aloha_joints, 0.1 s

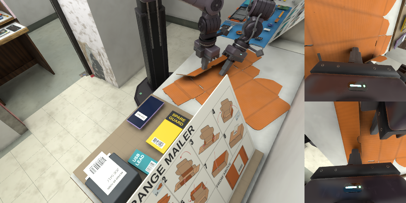R joints 96 0 -119 85 -61 8 78, 444 39 41, 1 1 -100, 99 13 1, 0. L joints 70 49 -96 92 -42 10 138, 497 104 16, 9 -58 -81, 10 -81 58, 0. Torso joints 731. Base. Camera 995 -383 627, -62 17 -77, 39 92 -11
[1.215, 0.852, -1.681, 1.607, -0.726, 0.168, 2.404, 0.00, 1.679, 0.005, -2.077, 1.481, -1.068, 0.139, 1.355, 0.00, 0.731, 0.000, 0.000, 0.000]

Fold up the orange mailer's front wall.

[1.208, 0.837, -1.689, 1.591, -0.731, 0.169, 2.404, 0.00, 1.661, -0.002, -2.090, 1.459, -1.058, 0.139, 1.347, 0.01, 0.729, 0.000, 0.000, 0.000]
